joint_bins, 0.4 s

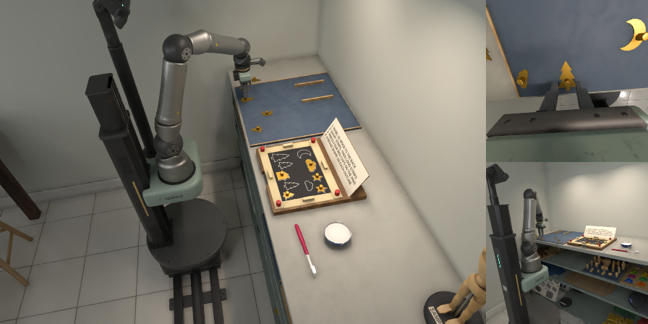R joints -19 14 21 107 -6 60 43, 398 275 50, 0 0 -100, 0 -100 0, 32. Torso joints 279. Base. Camera 232 -1123 1010, 6 70 -71, 98 -16 -8

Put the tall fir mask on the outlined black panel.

127 131 128 129 127 125 129 74 128 128 128 128
